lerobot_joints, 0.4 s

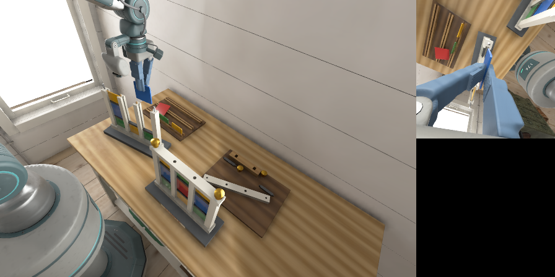R joints 1 11 106 0 64 -98, 492 -8 1079, -2 0 -100, -99 -13 2, 3. Torso joints 144. Base. Camera 91 -517 1500, 60 32 -73, 56 -82 11
{"j1.pos": 0.9, "j2.pos": 10.5, "j3.pos": 106.2, "j4.pos": -0.3, "j5.pos": 64.5, "j6.pos": -98.2, "grip.pos": 3, "t1.pos": 144.4, "forward.pos": 0.0, "left.pos": 0.0, "turn_left.pos": 0.0}

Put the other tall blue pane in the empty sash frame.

{"j1.pos": 0.8, "j2.pos": 11.5, "j3.pos": 108.0, "j4.pos": -0.3, "j5.pos": 61.7, "j6.pos": -98.1, "grip.pos": 0, "t1.pos": 144.4, "forward.pos": 0.0, "left.pos": 0.0, "turn_left.pos": 0.0}
